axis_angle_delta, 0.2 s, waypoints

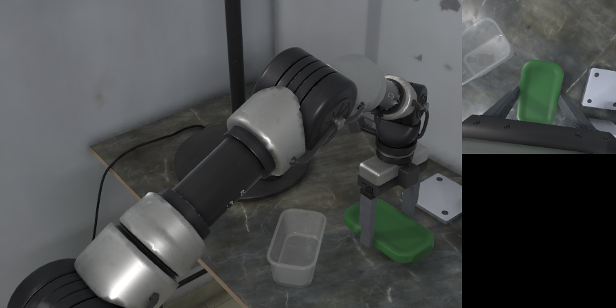R 651 131 49, 0 0 -100, 100 0 0, 97. Camera -75 -469 838, 45 70 -55, 82 -57 -6

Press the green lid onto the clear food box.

position: -1.3 0.7 5.1; rotation: -0.05 -0.17 -0.98 4.1; gripper: 8.7
